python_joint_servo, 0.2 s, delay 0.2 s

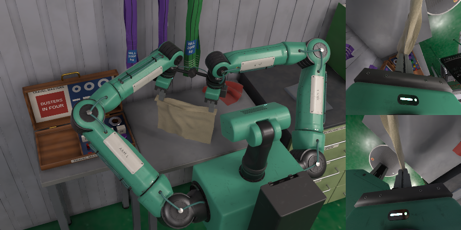R joints 132 26 -93 112 -50 91 34, 398 -42 254, 0 0 -100, 77 -63 0, 2. L joints 124 29 -94 98 115 -103 -60, 526 110 257, 8 11 -99, -77 64 1, 3. Torso joints 461. Base. Camera -529 549 1282, 65 -30 -70, -39 -92 3
right.servo_j([2.302, 0.456, -1.624, 1.949, -0.867, 1.589, 0.595])
right.gripper.move(0.002)
left.servo_j([2.168, 0.504, -1.636, 1.716, 2.004, -1.789, -1.055])
left.gripper.move(0.003)
torso.move(0.461)
base.move(0.000, 0.000, 0.000)

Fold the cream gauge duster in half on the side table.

right.servo_j([2.244, 0.481, -1.677, 2.002, -0.938, 1.529, 0.588])
right.gripper.move(0.000)
left.servo_j([2.108, 0.483, -1.667, 1.749, 1.927, -1.733, -1.024])
left.gripper.move(0.005)
